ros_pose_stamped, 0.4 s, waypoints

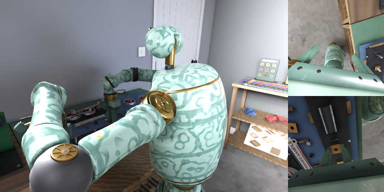R 401 -19 68, -1 0 -100, -91 42 1, 29. L 361 367 124, -1 -1 -100, 58 -82 0, 110. Base. Camera -58 717 508, 33 -88 -33, -93 -36 1
right_pose: {position: {x: 0.4011, y: -0.0191, z: 0.0676}, orientation: {x: 0.537, y: -0.844, z: -0.003, w: 0.002}}
right_gripper: {position: 0.0294}
left_pose: {position: {x: 0.3615, y: 0.3668, z: 0.1238}, orientation: {x: 0.953, y: 0.302, z: -0.004, w: 0.002}}
left_gripper: {position: 0.1100}
base: {forward: 0.0000, left: 0.0000, turn_left: 0.000}

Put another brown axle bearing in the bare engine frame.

right_pose: {position: {x: 0.4030, y: -0.0183, z: 0.0596}, orientation: {x: 0.536, y: -0.844, z: -0.005, w: 0.002}}
right_gripper: {position: 0.0144}
left_pose: {position: {x: 0.3613, y: 0.3671, z: 0.1228}, orientation: {x: 0.955, y: 0.297, z: -0.004, w: 0.002}}
base: {forward: 0.0005, left: 0.0000, turn_left: 0.000}
